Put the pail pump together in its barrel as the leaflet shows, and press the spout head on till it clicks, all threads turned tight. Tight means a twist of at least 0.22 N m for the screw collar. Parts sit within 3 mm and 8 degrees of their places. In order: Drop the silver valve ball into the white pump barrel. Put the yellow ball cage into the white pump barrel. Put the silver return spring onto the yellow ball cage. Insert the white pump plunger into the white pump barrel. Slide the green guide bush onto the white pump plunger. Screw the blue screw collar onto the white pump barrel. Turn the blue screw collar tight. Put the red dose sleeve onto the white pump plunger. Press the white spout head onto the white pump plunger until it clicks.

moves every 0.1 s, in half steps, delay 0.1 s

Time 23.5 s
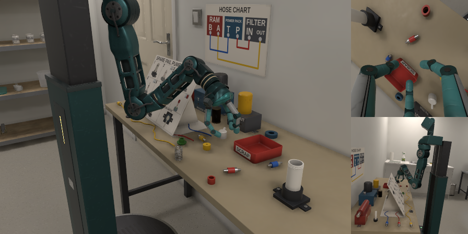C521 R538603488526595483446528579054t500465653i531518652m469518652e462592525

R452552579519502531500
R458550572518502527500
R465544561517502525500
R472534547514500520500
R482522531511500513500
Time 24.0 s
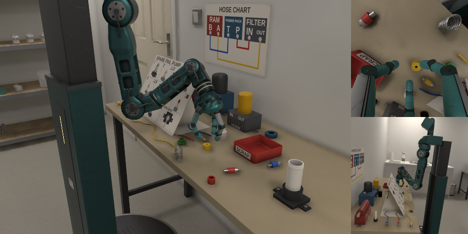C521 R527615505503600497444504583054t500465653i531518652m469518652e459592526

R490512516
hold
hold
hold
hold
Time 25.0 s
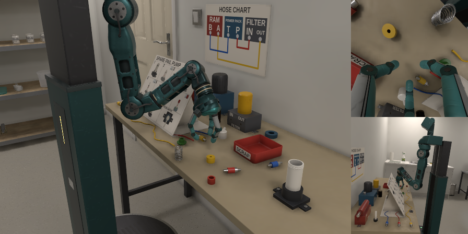C521 R525616507502600499444502583056t500464653i531518652m469518652e457592526

R490482463486500472500
R488484456483500469500
R489492452481500467500
R489502452483500467500
R492512463486500472500
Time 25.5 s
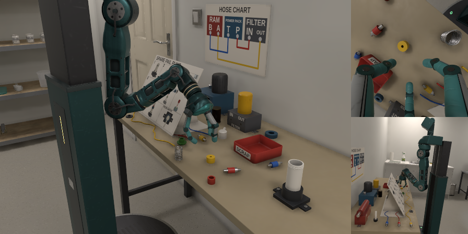C521 R524613495529595485448528580068t500458653i537521652m463521652e439591530

R495516478491500479500
R498512491495500488500
hold
hold
hold
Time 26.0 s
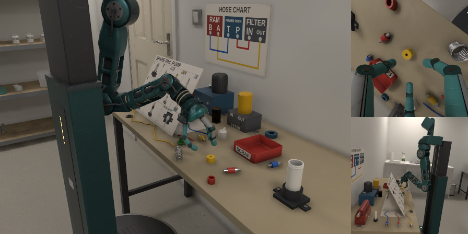C521 R523615492538591481451537579068t500458653i537521652m463521652e432589532

hold
R500492492496500493500
R500484484491500487500
R498488473491502494500
R500500467495502503500
R503510472502502509500
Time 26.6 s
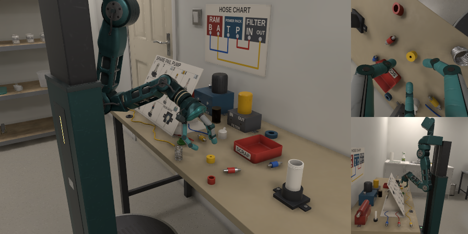C521 R523613488542588477453543577068t500458653i537521652m463521652e431589534

R504514484503500511500
R503510495502500507500
hold
R498500500
hold
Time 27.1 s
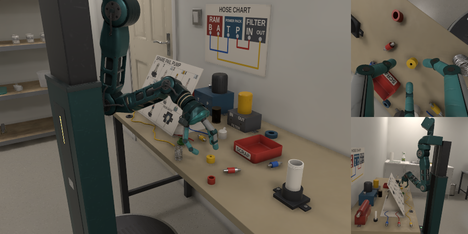C521 R524616485537590478451539578068t500458653i537521652m463521652e435590534

hold
hold
R505504497506500510500t500505500i496497500m504498500
R508508494513500522500
R512512493518500529500t500505500m504498500
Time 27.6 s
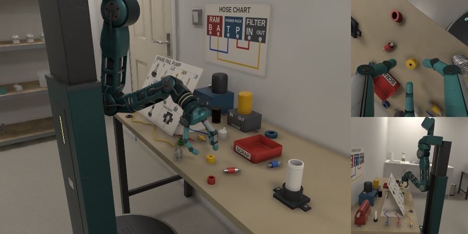C521 R524616484530594482449532580062t500461653i534520653m465520652e440591532

R514516493517500531500t500506500i496497500m504498500
R512516493519500531500t500506500i496497500m504498500
R510514494519500531500t500506500i496497500m504498500
R507516496516500527500t500506500i496497500m504498500
R507520498510500519500t500506500i496497500m504498500
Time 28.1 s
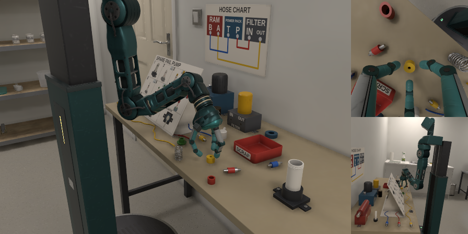C521 R526621483504600498444504583048t500469653i529516652m471517652e459592524

R502520499506500510500t500506500i496497500m504498500
R500518500t500506500i496497500m504498500
Rt500505500i496497500m504498500
R500504500t500505500i496497500m504498500
Rt500505500i496497500m504498500
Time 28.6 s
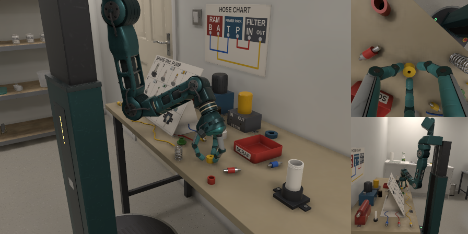C521 R526624483500600500444500583034t500478653i522513653m476514652e461592523

R500502500t500505500i496497500m504498500
Rt500505500i496497500m504498500
Rt500506500i495497500m504498500
Rt500502499i497498499m503498499
Rt500506497i492495496m508495496
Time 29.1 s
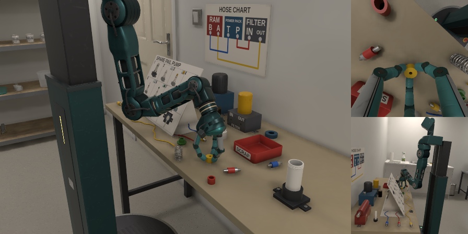C521 R526625483500600500444500583025t500483654i519511653m479512653e461592523

R500498500t500509494i487493492m513492493
R500484500t500509496i489494495m511494495
R503466497499500498500t500507497i491495496m509495496
R514448485491500487500t500505498i493496497m508496497
R526438469483500477500m507496497
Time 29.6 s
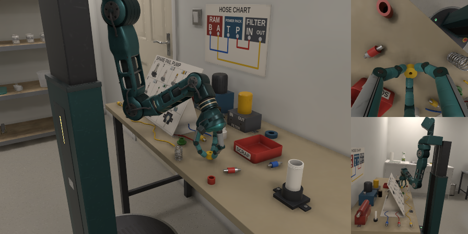C521 R528618482504600498444504583024t500484652i518511652m480512652e462592522

R537442456478500472500t500505498i493496497m506496497
R546452447476500470500t500504498i494497497
R549456442477500468500
R550458440477500468500
R550458440477500468500m506497498
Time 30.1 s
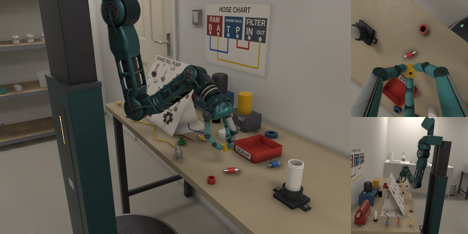C521 R540605468530593478449535579024t500483652i519511652m480512652e464591521

R549458442478500470500i494497498
R551460440484500480500
R554462439494500492500
R557464436506500510500i494497498
R560466432517500523500
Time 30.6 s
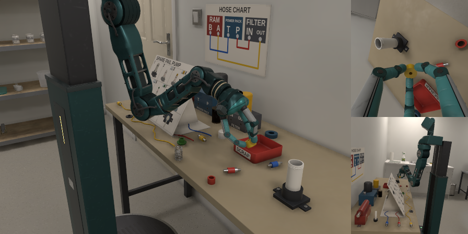C521 R554595452540587471454547575025t500483652i519511652m479512652e475588512

R562468433522500530500
R560474432523500532500
R560480432521500532500
R557486434522500530500
R549496442519500525500
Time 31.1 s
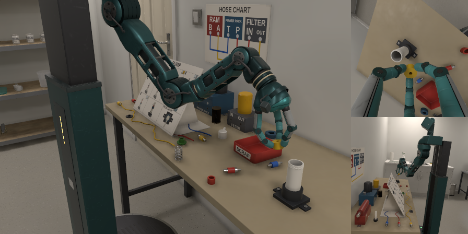C521 R569589434514598489445517582025t500483652i519511652m479512652e504565490

R543506451516500520500
R534514463513500515500
R522518477508500510500
R511520490504500507500
hold
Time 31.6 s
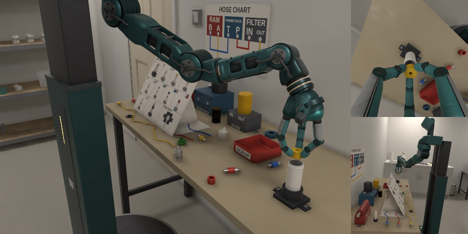C521 R576593426500600500444500583025t500483652i519511652m479512652e514544480

hold
hold
hold
hold
R500506500
R500512502
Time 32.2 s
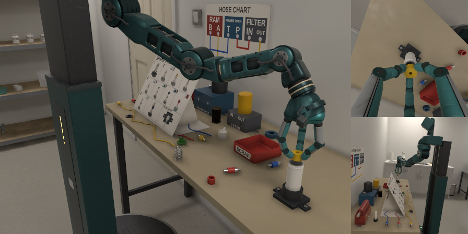C521 R576593426500600500444500583025t500483652i519511652m479512652e514544480

R500518502
R500518502
R500516502
R500512500
R500506500t500503499i494498497m506497498
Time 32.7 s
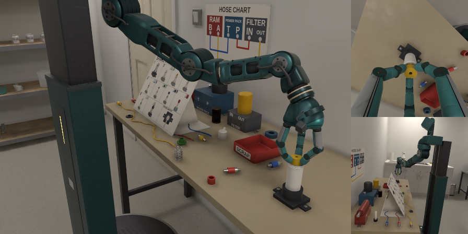C521 R576597427500600500444500583025t500483652i519511652m479512652e514545481

hold
Ri494498497m506497498
Ri494498498m506497498
R500500500
hold
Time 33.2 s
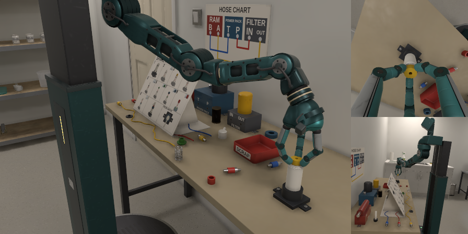C521 R576598427500600500444500583025t500483652i518511652m479512652e514545481

hold
Rt500502499i497499499m503499499
R500498500t500501500i500500499m501500500
Rt500499500i501501500m499500500
R498494500t500498500i501501500m499501500
R495484505499502498500t500497500i502501500m498501500
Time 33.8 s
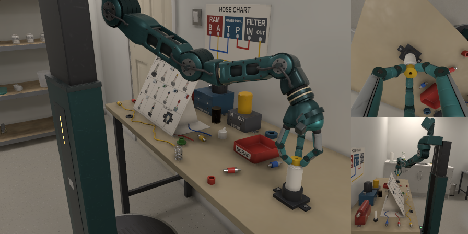C521 R576597427500600500444500583027t500482653i520511652m478512653e514545481

R487474509495502495500t500497500i502501500m497502500
R472480524492504490500t500489500i507504500m493504500
R456490537489506487500t500486500i510506501m490506500
R448496545487506485500i508505501m493504500
R438498553486508480500i504502500m497501500
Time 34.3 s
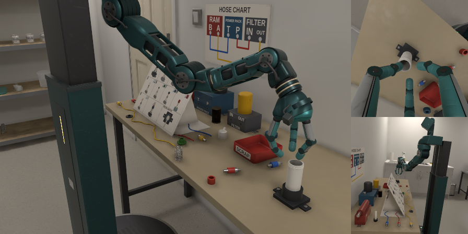C521 R570593432508599493447510584047t500469653i527516652m471517653e505563489

R428504561485510478500
R418508567483510475500m501499500
R415508572482510473500
R412508573482510471500
R412508573484510472500
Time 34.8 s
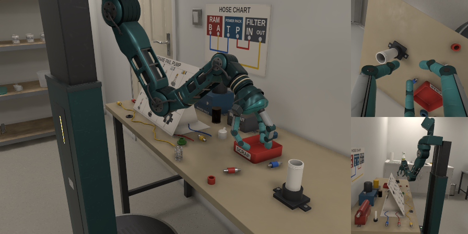C521 R550594448529593477459534585052t500466653i529517652m470517653e479586509

R413510571490510481500
R415512570501510494500
R418516567513510507500
R420520567521510517500
R422526566525510525500
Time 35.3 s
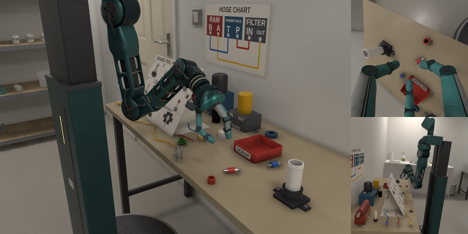C521 R528596466534590473470538588052t500466653i529517652m470517653e458592524

R422532566526510527500
R423538564526512527500
R425542562526512527500
R433542556523510526500
R444540546519508523500
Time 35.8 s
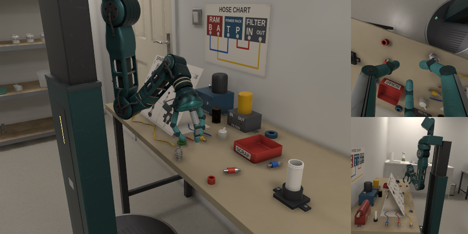C521 R507606483511599491474511596052t500466653i529517652m470517653e450592528

R459532533515506516500
R474522521510504511500
R487510511
hold
hold
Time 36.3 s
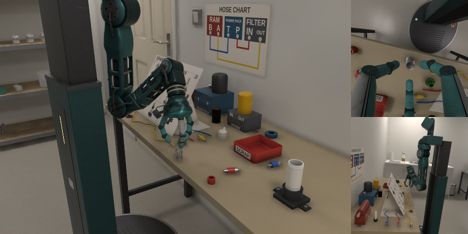C521 R499611489500600500477500597052t500466653i529517652m470517653e446592530

hold
hold
R500514500t500505500i497498500m504498500
R500526502t500506500i496498500m505497500
R500532502i496498500
R500530500500500500500t500506500i496498500m505497500
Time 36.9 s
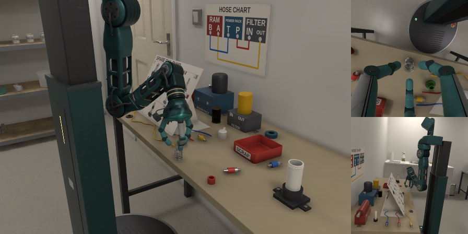C521 R499616489500600500477500597043t500471653i526515652m474515653e443592531

R500524500t500506500i496498500m505497500
R500518500t500506500i496498500m505497500
Rt500506500i496498500m505497500
Rt500506500i496498500m505497500
R500500500t500506500i496498500m505497500
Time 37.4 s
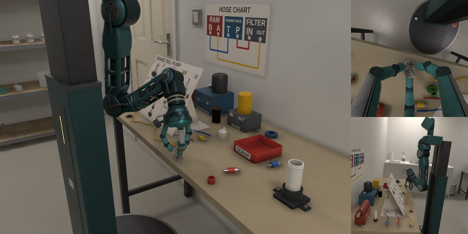C521 R499620489500600500477500597028t500480653i521512652m481511653e441591532

Rt500506500i496498500m505497500
Rt500501499i499500500m502499499
Rt500504498i495497498m506497497
Rt500507496i491495496m510494495
Rt500510495i488493494m512493493
R500498500500502500500t500509496i490494495m511494494
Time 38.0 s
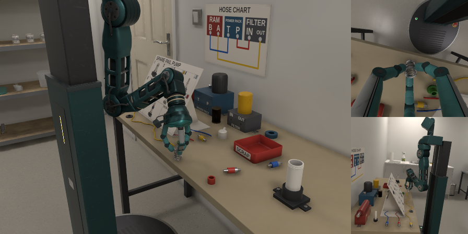C521 R499620489500600500477500597023t500483653i519511652m483510653e441591532

R500484500500508500500t500507497i492495496m509495495
R502468499499516498500t500506498i493496497m508495497
R515452489494516492500m508496497
R528444478489512485500t500505498i494496497m507496497
R548442462482502479500
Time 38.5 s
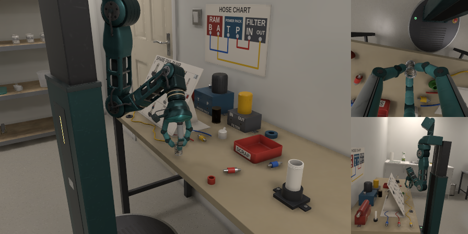C521 R501612488504600497486504599023t500483653i519511652m483510653e447592529

R562448449479494476500
R570452441475488475500i495497498
R572454439475486475500t500505498m506496497
R574456440473486475500
R575460438473488475500
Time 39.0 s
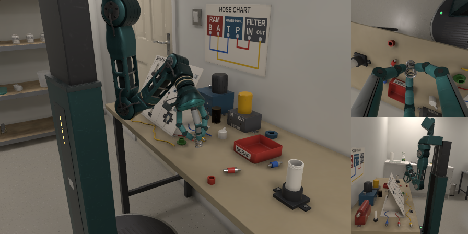C521 R518599474526594479482526595023t500483653i519511652m483510653e456592525

R577466438473488475500
R577468438475488477500
R579470437489488495500
R582474433504488515500
R587476429512488526500
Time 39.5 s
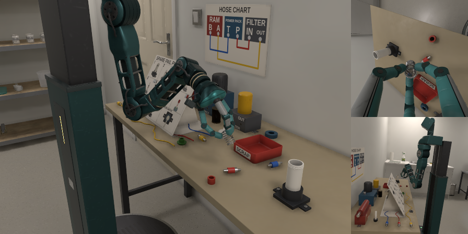C521 R539590457540586468477543587023t500483653i519511652m483510653e472589515

R587480429515488530500
R584482432517488531500
R582486433520488529500
R580490435518488527500
R577494438517488525500
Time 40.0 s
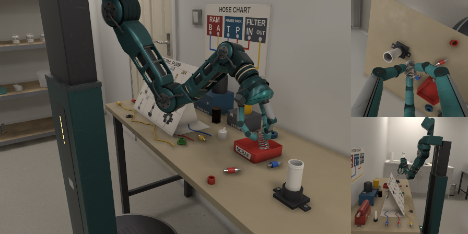C521 R561586439517597486458521588023t500483653i519511652m483510653e501569493

R567498444516488520500
R556502454514490518500
R543506465511494513500
R527514480506496508500
R513516491503498503500
